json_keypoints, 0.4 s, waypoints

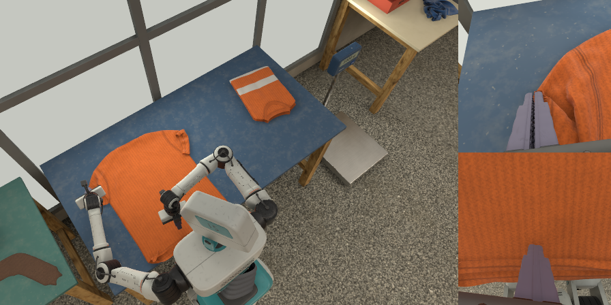R 299 47 43, -14 3 -99, -20 -98 0, 0. L 735 301 21, 67 -2 -74, -2 -100 0, 2. Base. Camera -229 217 1684, 37 -32 -87, -62 -79 3
{"right": {"points": [316.2, 44.2, 162.1, 301.3, 57.2, 43.4, 297.2, 37.7, 43.4]}, "left": {"points": [654.2, 302.6, 109.3, 734.8, 289.5, 20.6, 735.3, 311.9, 20.6]}, "base": [0.0, 0.0, 0.000]}

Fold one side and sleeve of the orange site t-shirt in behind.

{"right": {"points": [316.2, 45.1, 151.3, 301.2, 58.3, 32.6, 297.1, 38.5, 32.6]}, "left": {"points": [653.8, 305.2, 110.2, 733.8, 293.5, 20.9, 734.2, 313.5, 20.9]}, "base": [0.2, 0.0, 0.000]}
